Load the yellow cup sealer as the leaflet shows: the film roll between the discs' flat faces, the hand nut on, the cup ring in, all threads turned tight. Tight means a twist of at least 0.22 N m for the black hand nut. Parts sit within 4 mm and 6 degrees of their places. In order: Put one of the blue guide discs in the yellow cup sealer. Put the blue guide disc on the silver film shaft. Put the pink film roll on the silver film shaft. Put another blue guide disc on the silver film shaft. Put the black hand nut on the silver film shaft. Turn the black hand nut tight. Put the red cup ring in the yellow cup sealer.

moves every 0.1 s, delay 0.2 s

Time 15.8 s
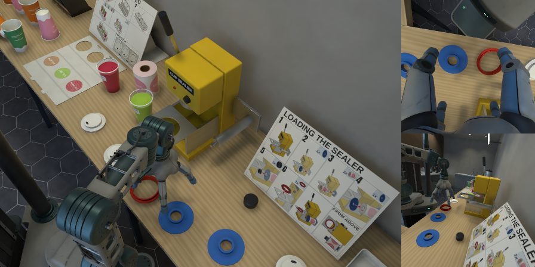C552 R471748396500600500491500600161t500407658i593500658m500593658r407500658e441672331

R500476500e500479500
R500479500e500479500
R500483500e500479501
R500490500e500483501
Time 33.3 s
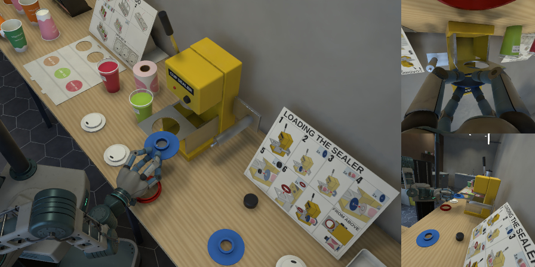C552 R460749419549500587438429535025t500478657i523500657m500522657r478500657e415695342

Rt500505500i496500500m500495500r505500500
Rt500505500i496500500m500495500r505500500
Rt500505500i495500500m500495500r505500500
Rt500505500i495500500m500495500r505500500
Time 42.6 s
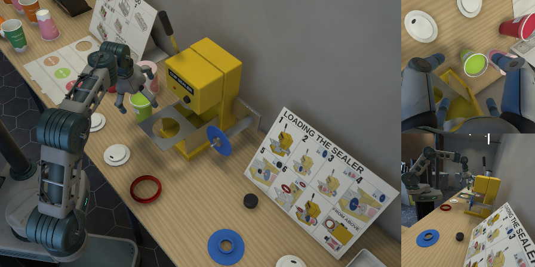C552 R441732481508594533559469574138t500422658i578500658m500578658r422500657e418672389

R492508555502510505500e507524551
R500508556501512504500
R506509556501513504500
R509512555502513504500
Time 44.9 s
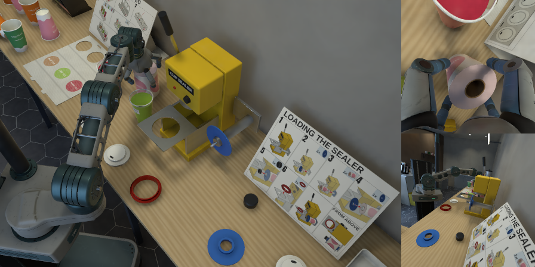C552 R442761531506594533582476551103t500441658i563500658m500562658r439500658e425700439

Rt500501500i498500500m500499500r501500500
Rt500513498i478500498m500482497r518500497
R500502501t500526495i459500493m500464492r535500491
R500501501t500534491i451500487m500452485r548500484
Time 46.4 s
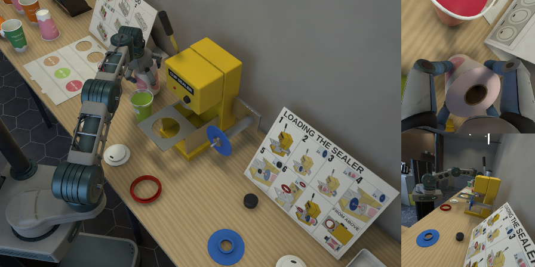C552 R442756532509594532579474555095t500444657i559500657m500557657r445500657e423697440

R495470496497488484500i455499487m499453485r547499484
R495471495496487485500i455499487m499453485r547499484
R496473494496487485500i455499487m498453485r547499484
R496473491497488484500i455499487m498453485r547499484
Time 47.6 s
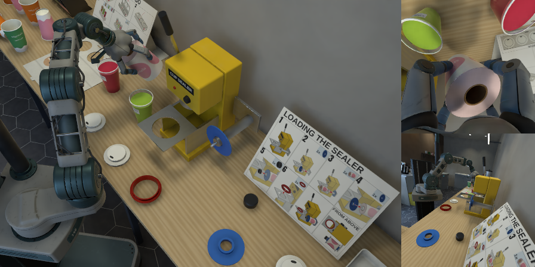C552 R438722513545578543508449585095t500444657i559500657m500557657r445500657e406670418

R496466454501485488500i455498487m497453485r546498484
R497467452501486488500i455498487m497453485r546498484
R497468452501486489500i455498488m497453485r546498484
R499471451501486489500i455498488m497453485r546498484
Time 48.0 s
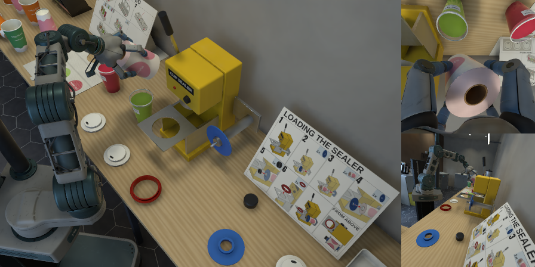C552 R437708494548569555480448583095t500444657i559500657m500557657r445500657e409661392

R502474449501486489500i455498487m497453485r546498483e509494433
R505478447501486488500i455498487m497453485r547498483
R508483446501487487500i455498487m497454485r547498483
R514492447500488486500i455498487m497454485r547498483
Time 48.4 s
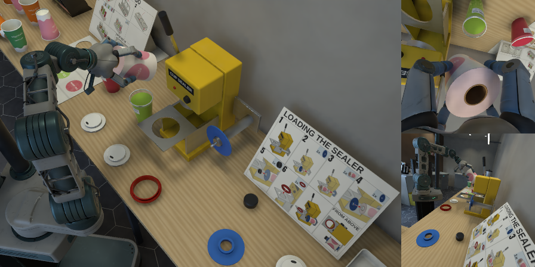C552 R438698473546559566454452575095t500444657i559500657m500557657r445500657e413658363

R519500448500489486500i455498487m497454485r547498483
R523508449500491486500i455498487m497454485r547498483
R526515452500493486500i455498487m497454485r547498483
R528522458499494487500t500533491i455498487m497454485r547498483e466512456
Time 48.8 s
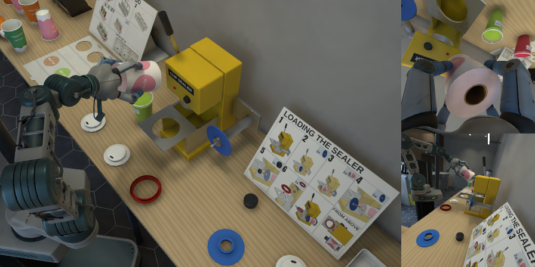C552 R445697452546549574434463565095t500444657i559500657m500557657r445500657e414662334

R529526462499496488500i456498487m497454485r547497483e449504474
R529530465499498489500i456497488m496454485r547497483e446494496
R530532467499498489500i456497488m496454485r547497483e457488516
R531534470499498490500i456497488m496454485r547497483e477485529
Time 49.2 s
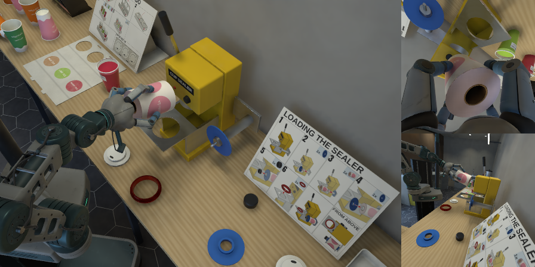C552 R457709435549542577424478561095t500444657i559500657m500557657r445500657e396663323

R532534471500499490500i456497488m496454485r547497483e500487532
R532535471500500490500i456497488m496454485r547497483e521492532
R533535472500500490500i456497488m496454486r547497483e538499526
R533536472500500490500i456497488m496454486r547497483e550511516
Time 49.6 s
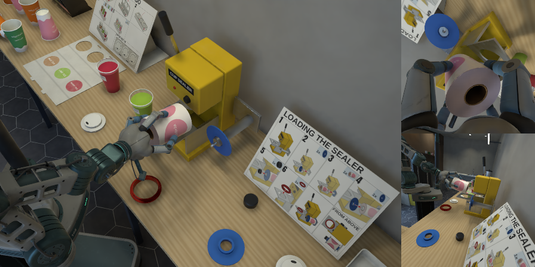C552 R470724423552535578420490559094t500444657i559500657m500557657r445500657e393658335

R532534471500500489500i456497488m496454485r547497482e554522505
R531531475500500490500i456497488m496454485r548497482e552528498
R530527483500500492500i456497488m496454485r548497482
R524516496500499495500i456497488m496454485r548497482
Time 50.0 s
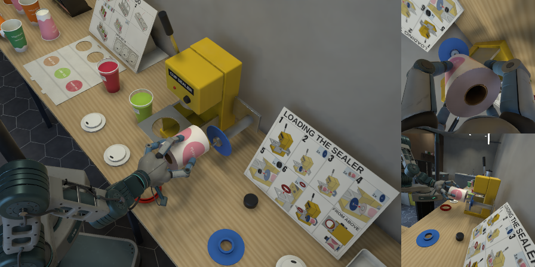C552 R485739412557528578419502559094t500444657i559500657m500557657r445500657e415666339

R517504507i456497488m496454485r548497482
R508498509i456497488m496454485r548497482
Ri457497488m496455485r548497482
Ri457497488m496455485r548497482
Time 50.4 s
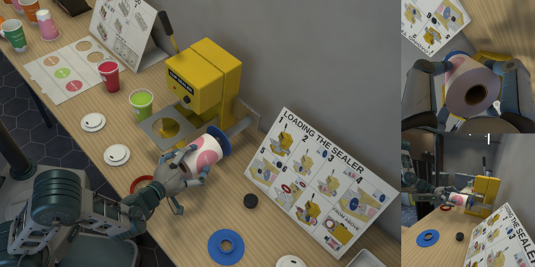C552 R493743412557526578418506558094t500444657i559500657m500557657r445500657e425671340

Ri457497488m496455485r548497482
Rt500532492i457497488m496455486r548497482
R499498500501500499500i457497489m496455486r548497482
R501498501t500533491i457497488m496455486r548497482
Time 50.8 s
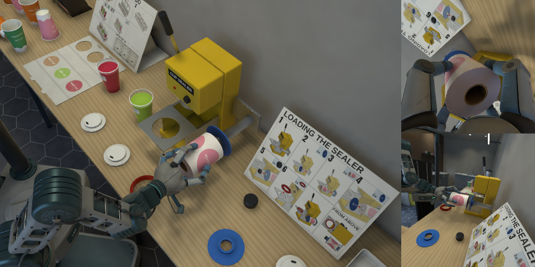C552 R493743412557526578419505558094t500444657i559500657m500557657r445500657e424671340

R503499505502501498500i457497488m496455486r548497482
R506499508i457497489m495455486r548497482
R507499508t500532492i457497489m495455486r548497482
R509498506i457497489m495455486r548497482
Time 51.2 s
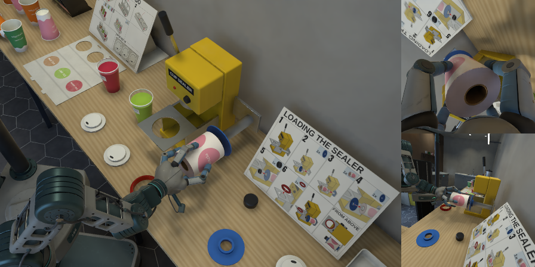C552 R494743414558524578419506559094t500444657i559500657m500557657r445500657e426672342

R508499507i457497489m495455486r548497482
R513498512t500533491i457496489m495455486r548497482
R520498518i457496489m495455486r548497482
R525498522i457496489m495455486r549497482
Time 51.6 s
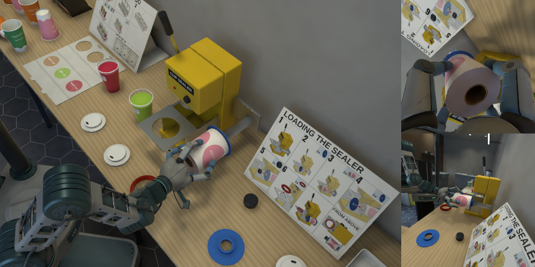C552 R499743418558524578419506559094t500444657i559500657m500557657r445500657e429673344

R526499523t500532492i457496489m495455486r549497482
R527498523i457496489m495455487r549496482
R527498523t500533491i458496489m495455486r549496481
R526498523i458496489m495455486r549496481
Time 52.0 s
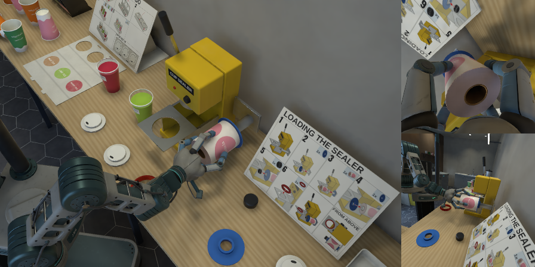C552 R510743428558524578419505558094t500444657i559500657m500557657r445500657e437675351

R525498522i458496489m495455486r549496481
R521498518t500532492i458496489m495456486r549496481
R515498513i458496489m495456486r549496481
R508498507i458496489m495456486r549496481
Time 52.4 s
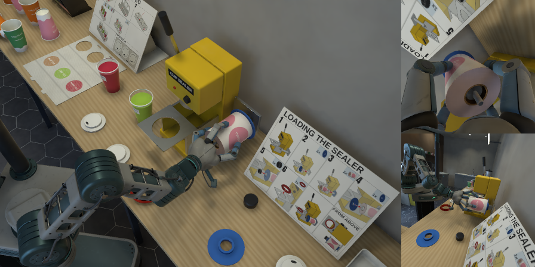C552 R520743437558524578419506558094t500444657i559500657m500557657r445500657e443678358

Rt500533491i458496489m495456486r549496481
R501498500i458496489m495456486r549496481
Ri458496489m495456486r549496481
Rt500532492i458496489m495456487r549496481
R501499501t500517497i478498497m497477496r527498494
R501499501500500499500t500500499i499500500m500500499r499500500
Rt500498500i502500500m500502500r498500500
Rt500496500i504500500m500504500r496500500
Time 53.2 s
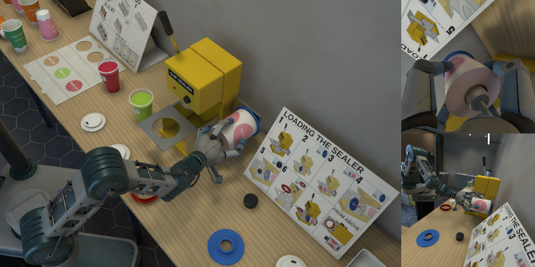C552 R522743439558524578419506558096t500443657i560500657m500558657r445500657e445679359

R500500500499500499500t500490500i508500500m500509500r488500500
Rt500490500i507500500m500509500r489500500
R494502495t500494500i506500500m500505500
R485502487500500501500t500499501i500500501r497500500
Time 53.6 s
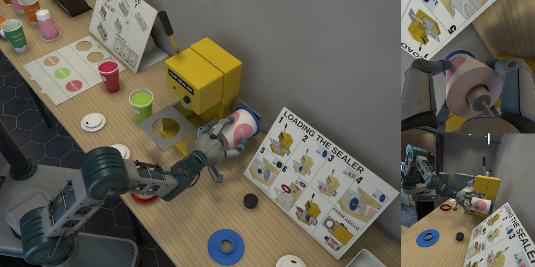C552 R523743439558523578419507558110t500436657i567500657m500564657r438500657e445678360

R478500481501501501500i497500500
R476500479
R476501479i498500500
R477500480
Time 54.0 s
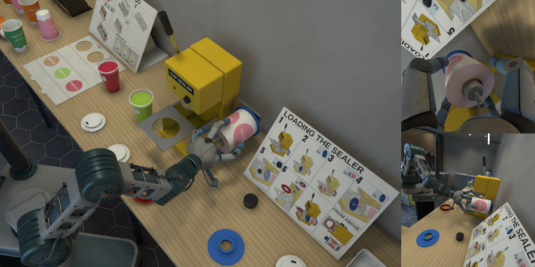C552 R516743433559523577420507559116t500433658i568500657m500568657r433500657e439676355

R481500484
R491500492
R498501499500499501500
hold
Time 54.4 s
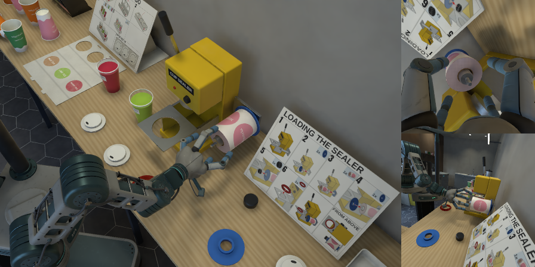C552 R507743426559523577420507559116t500433658i567500657m500568657r433500657e435674350

hold
R495503491499502503500t500511500i488500500m500487500r512500500
R492506482497505507500
R495507478495508511500t500511500i488500500m500487500r512500500
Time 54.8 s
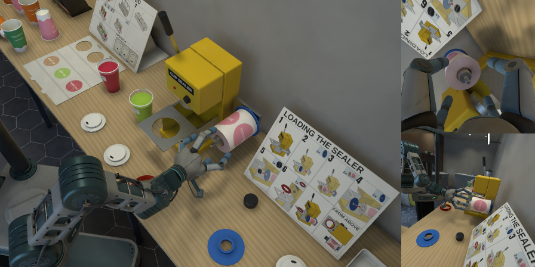C552 R507743426559524577420506559115t500433658i567500657m500567657r433500657e434673350

R501508478493510514500t500502500i496500500m500496500r503500500
R504508479493510515500t500509498i486500498m500486498r514500498
R505508477493511515500t500503500i496500500m500496500r504500500
R505508476493512515500t500511499i485500498m500485498r516500498
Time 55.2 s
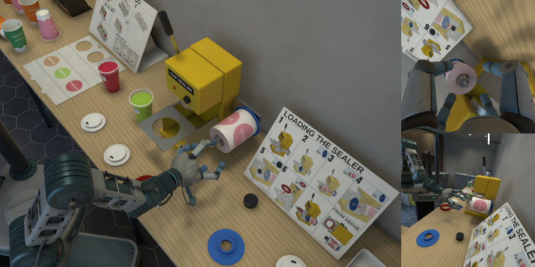C552 R506747416562540568427497568091t500444658i555500657m500554657r445500658e426667348

R506508475492511516500t500500501i502500501m500503501r498500501
R507508473492511516500
R507508471493511515500
R508509469493511515500
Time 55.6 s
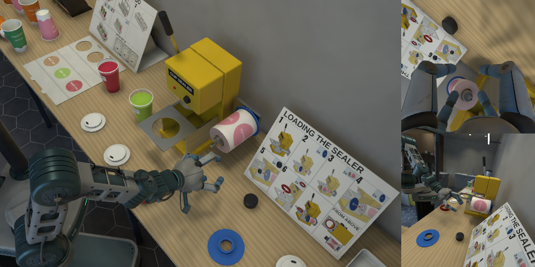C552 R508751406560560553440490579075t500452657i546500657m500546657r454500657e422663347

R509509467493511515500
R510510466493511516500i501500500
R510511465493511516500
R509513467493511515500
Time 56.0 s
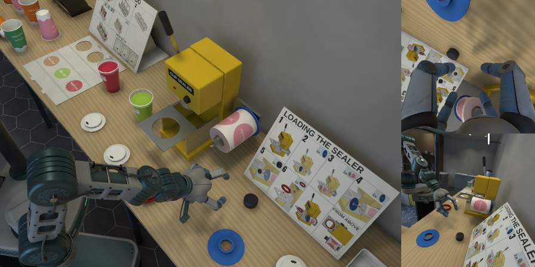C552 R512756391552577537457486589082t500449658i550500658m500551657r450500658e424663347

R509514469493511515500
R509514472493510515500
R510516473493511516500
R509517475494511516500
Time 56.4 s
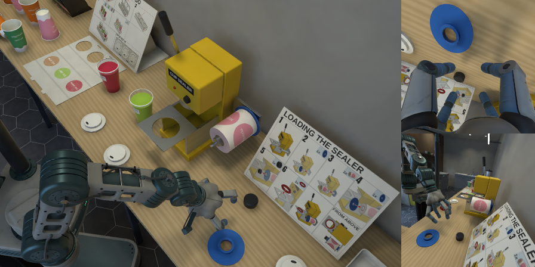C552 R515761377538590522475487596082t500449658i551500658m500551657r450500658e432666348

R509517476494511515500
R509518477494511515500
R509518478494510515500
R508517480494509514500
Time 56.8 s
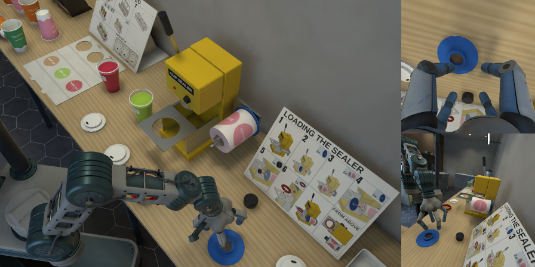C552 R518769366518598509493492599082t500449658i551500658m500551657r450500658e445672350

R506514483495508511500
R503508490497505506500
hold
hold
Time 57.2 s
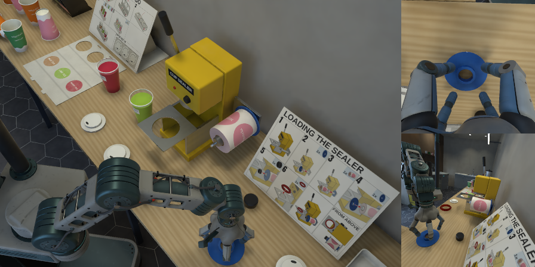C552 R521775358500600501506499600082t500449658i551500658m500551657r450500658e456679352

hold
hold
hold
hold
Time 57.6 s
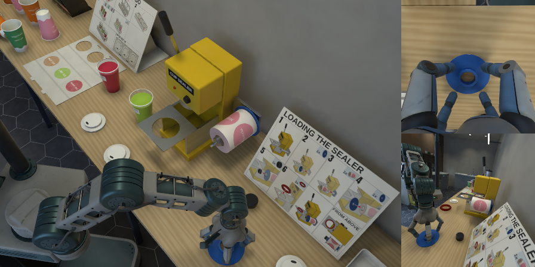C552 R521775358500600500507500600082t500449658i551500658m500551657r450500658e456679352

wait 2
R500508500t500512500i488500500m500488500r512500500
R500515500
R501516500t500513500i488500500m500488500r513500500
R501510500t500513500i487500500m500488500r513500500
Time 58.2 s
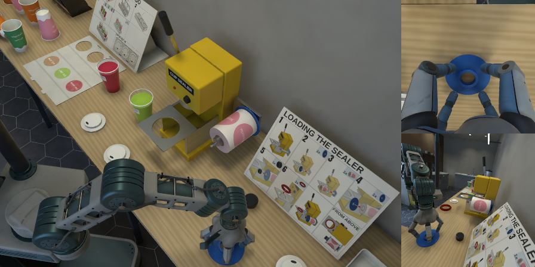C552 R521779358500600500507500600066t500458658i543500658m500543658r457500658e457681352

R500505501t500511500i488500500m500488500r512500500
Rt500506500i494500500m500495500r506500500
R499502501t500505498i494500498m500494498r506500498
Rt500512494i483500492m500483492r518500492
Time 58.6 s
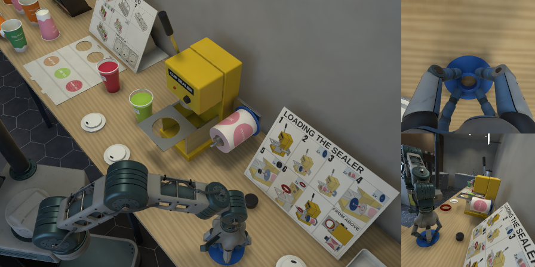C552 R521781358500600500507500600048t500468659i534500659m500534658r467500659e458682353

Rt500519491i472500487m500472487r528500486
Rt500521490i470500485m500470485r531500484
Rr530500485
Rt500520491
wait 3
R500490501
R499480504501500499500
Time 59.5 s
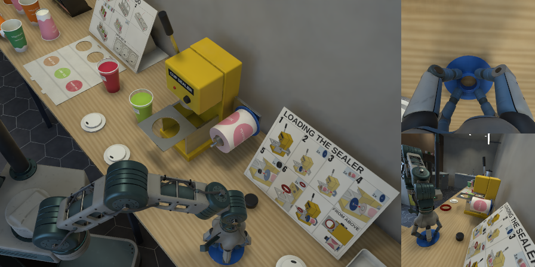C552 R521781358500600500507500600045t500469657i532500657m500533657r468500657e458682353

R497474514505499493500
R493475524509498488500e469479490
R492477529512498485500
R491479531513498484500
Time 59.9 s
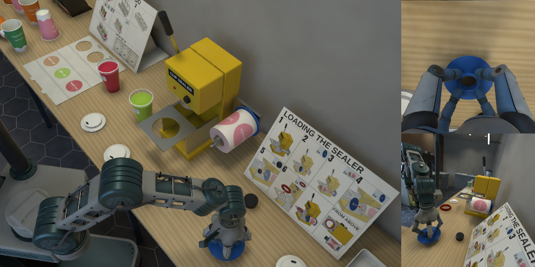C552 R520773362507600505506495600045t500469657i532500657m500533657r468500657e450675351

R491481532513498484500
R489483532513498485500
R487485531513499485500
R485487530513499484500
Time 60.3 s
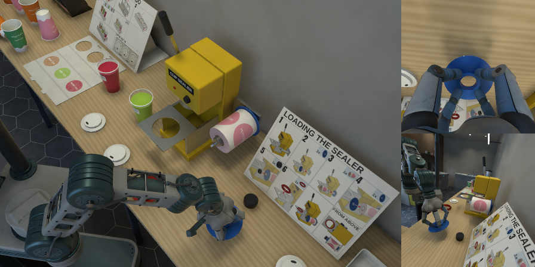C552 R517765376529593522500477597045t500469657i532500657m500533657r468500657e436668348

R482489530513499484500
R480490529513500485500
R479492529513500485500
R479493529513500484500
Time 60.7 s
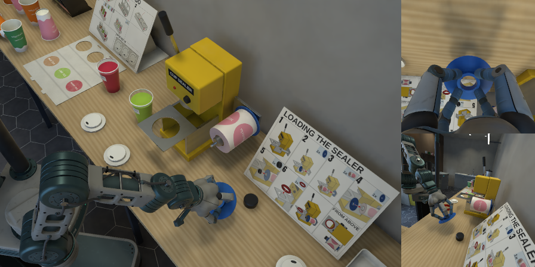C552 R511759389548579539492460591045t500469657i532500657m500533657r468500657e425663346

R480494528513501485500
R482493527513501485500
R486492525514500485500e503508507
R490491524514499485500e506514507
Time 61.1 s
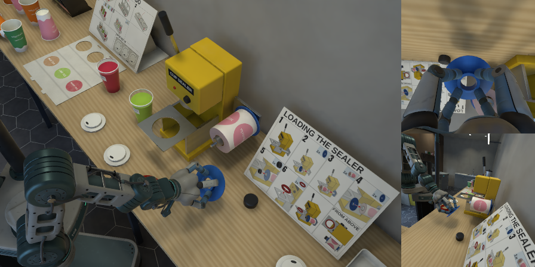C552 R503756401564558551482447583045t500469657i532500657m500533657r469500657e421663348

R494490522514499486500e511515510
R498489522515499487500e517517511
R502488521515499487500
R505487518515499486500
